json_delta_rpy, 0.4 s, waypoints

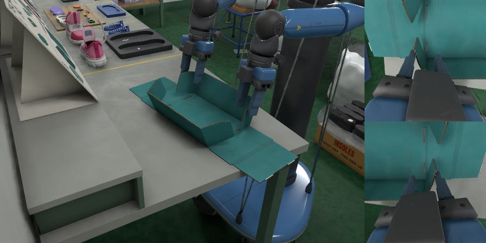R 358 -63 78, 23 2 -97, 25 -97 4, 45. L 340 177 78, 22 2 -98, -11 -99 -4, 45. Base. Camera 931 723 558, -47 -68 -56, -83 56 0

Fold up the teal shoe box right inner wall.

{"right": {"position": {"x": -10.0, "y": -23.7, "z": 39.7}, "rotation": {"roll": 3.0, "pitch": 1.1, "yaw": -14.7}, "grip": 0.37}, "left": {"position": {"x": -12.3, "y": 7.6, "z": 39.6}, "rotation": {"roll": -3.6, "pitch": 0.2, "yaw": 15.7}, "grip": 0.38}, "base": {"forward": -0.2, "left": 0.0, "turn_left": 0.0}}
